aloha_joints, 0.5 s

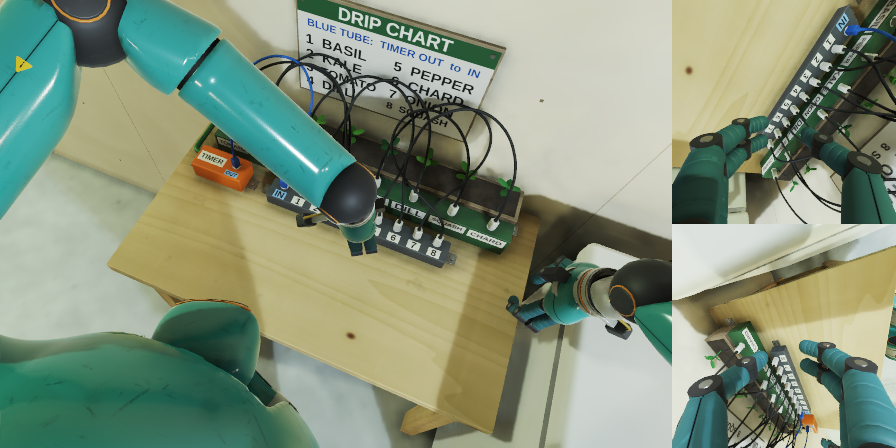R joints 77 95 -84 116 92 -47 -128, 436 -350 913, 29 20 -94, -94 27 -23, 34, tips 0 -26 146, 12 24 146, -12 25 147. L joints 121 22 -110 100 82 -55 -43, 444 -63 919, 38 -2 -92, 80 50 32, 35, tips 0 27 145, 12 -25 146, -12 -25 146. Torso joints 480. Base. Camera 91 -140 1567, 45 15 -88, 38 -92 3
[2.112, 0.379, -1.913, 1.753, 1.439, -0.968, -0.749, 0.27, 0.000, 0.027, 0.145, 0.012, -0.025, 0.146, -0.012, -0.025, 0.146, 1.338, 1.666, -1.468, 2.026, 1.601, -0.821, -2.233, 0.27, 0.000, -0.026, 0.146, 0.012, 0.024, 0.146, -0.012, 0.025, 0.147, 0.480, 0.000, 0.000, 0.000]

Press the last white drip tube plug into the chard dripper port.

[2.111, 0.377, -1.911, 1.747, 1.449, -0.974, -0.762, 0.28, 0.000, 0.027, 0.145, 0.012, -0.025, 0.146, -0.012, -0.026, 0.146, 1.340, 1.663, -1.465, 2.021, 1.619, -0.834, -2.251, 0.27, 0.000, -0.026, 0.146, 0.012, 0.025, 0.146, -0.012, 0.026, 0.147, 0.480, 0.000, 0.000, 0.000]
